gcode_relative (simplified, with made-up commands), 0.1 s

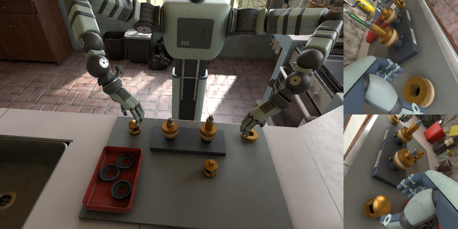R 472 -204 94, 0 0 -100, 43 90 0, 52, tips 12 7 105, 18 72 105, 3 72 105, -11 72 102. L 461 223 67, 1 -1 -100, -43 90 -1, 68, tips 12 1 104, 18 -79 105, 3 -79 106, -11 -79 102. Base. Camera 994 -29 610, -73 -5 -69, -8 100 1

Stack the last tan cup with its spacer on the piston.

T1 G91 G1 X0.0 Y0.0 Z0.0 A0.0 B0.0 C0.0 S51.8
T2 G91 G1 X-0.2 Y0.7 Z-5.1 A0.0 B0.0 C0.0 S68.0
